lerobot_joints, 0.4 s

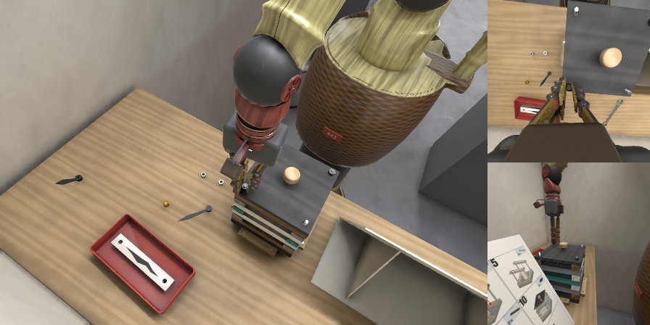R joints 7 13 35 94 0 38 159, 562 -65 195, 0 0 -100, -23 97 0, 12. Torso joints 358. Base. Camera 813 65 695, -48 -27 -83, -60 80 8
{"j1.pos": 7.1, "j2.pos": 12.9, "j3.pos": 35.2, "j4.pos": 94.1, "j5.pos": 0.1, "j6.pos": 37.7, "j7.pos": 159.4, "grip.pos": 9, "t1.pos": 358.1, "forward.pos": 0.0, "left.pos": 0.0, "turn_left.pos": 0.0}

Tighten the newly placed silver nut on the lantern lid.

{"j1.pos": 7.1, "j2.pos": 12.9, "j3.pos": 35.1, "j4.pos": 94.1, "j5.pos": 0.2, "j6.pos": 37.7, "j7.pos": 159.2, "grip.pos": 21, "t1.pos": 358.1, "forward.pos": 0.0, "left.pos": 0.0, "turn_left.pos": 0.0}
